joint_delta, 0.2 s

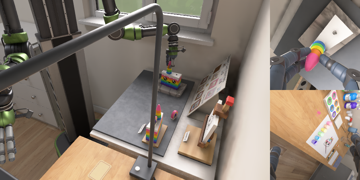R joints 17 6 101 -8 -106 -12, 565 -385 296, 62 -19 -76, 77 -1 64, 126, tips 0 -75 146, 12 74 147, -12 74 147. L joints 61 3 92 27 -92 93, 293 565 197, -19 11 -97, 87 -44 -22, 13, tips 0 15 144, 12 -16 146, -12 -15 146. Torso joints 823. Base. Camera 1114 -273 835, -67 45 -59, 56 83 0

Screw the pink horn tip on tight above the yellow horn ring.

R501499501500500500500i500500500m500500500 L473501506432378221487t500489496i500511496m500511496 B500500500
